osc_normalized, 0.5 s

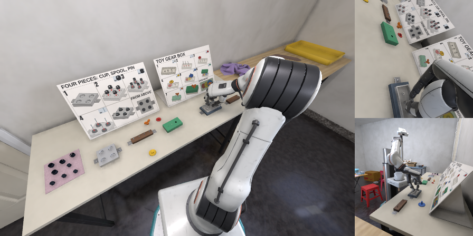R 567 -228 43, 27 -3 -96, 48 87 11, 0, tips 22 51 177, 22 82 179, 9 62 104, -14 57 92, -31 56 83. Base. Head -15 49. Camera 17 136 622, 64 -17 -75, -25 -97 0

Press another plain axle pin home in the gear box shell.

[-0.028, -0.057, 0.112, 0.205, 0.145, 0.019, 1.00, 0.000, 0.000, 0.000, 0.000, 0.000, 0.000, 0.000, 0.000, 0.008, -0.002, 0.000, 0.007, 0.000, 0.000, 0.000, 0.000, 0.000, 0.000, 0.000, 0.000]
